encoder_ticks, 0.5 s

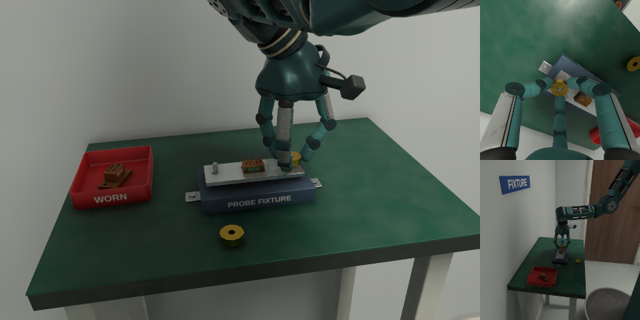R joints -49 21 67 -39 -98 -77, 388 256 56, 0 0 -100, -56 83 0, 28, tips 0 -22 152, 19 11 152, -19 11 153. Torso joints 803. Base. Camera -102 129 326, 81 34 -48, 37 -93 -4
1486,2283,2816,1609,928,1171,28,0,-22,152,19,11,152,-19,11,153,803,0,0,2048

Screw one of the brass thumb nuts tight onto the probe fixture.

1524,2133,3033,1742,1322,509,35,0,-27,152,20,12,152,-21,12,153,803,0,0,2048
